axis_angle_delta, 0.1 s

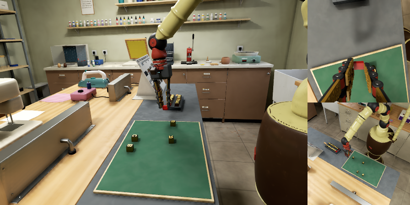R 602 -35 101, -10 1 -99, -99 -11 10, 23. Base. Camera 246 771 400, 43 -84 -32, -89 -45 -4

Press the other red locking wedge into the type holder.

position: 0.6 -7.0 -0.4; rotation: -0.25 0.63 0.74 3.4; gripper: 1.8
base: 0.0 0.0 0.0
